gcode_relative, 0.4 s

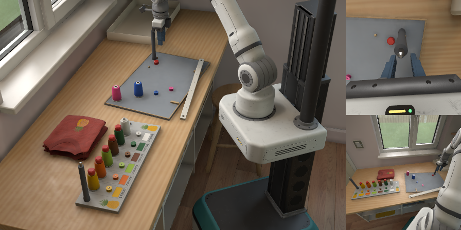R 252 -572 112, 0 -1 -100, -58 -82 1, 30. Base. Camera 820 1350 1176, -24 -76 -60, -95 32 -2

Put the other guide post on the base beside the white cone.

G91 G1 X15.3 Y-10.2 Z-1.7 A0.5 B-0.1 C0.5 S30.2
